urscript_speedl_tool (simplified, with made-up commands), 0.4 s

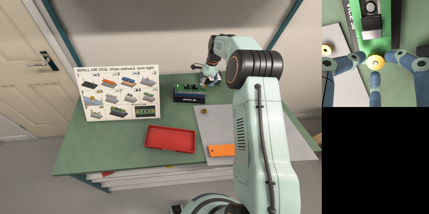R 262 590 630, 0 100 -1, 64 1 77, 34, tips 0 -25 147, 22 12 147, -22 12 147. Base. Head -5 52. Camera 700, 0 79 62, 100 0 0

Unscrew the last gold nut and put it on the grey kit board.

speedl(in_tool([-0.002, 0.000, 0.000, 0.00, 0.02, 2.24]), a=5)
rq_move(194)
set_thumb([0.000, 0.000, 0.000])
set_index([0.000, 0.000, 0.000])
set_middle([0.000, 0.000, 0.000])
set_base([0.000, 0.000, 0.000])
set_head([0.00, 0.00])
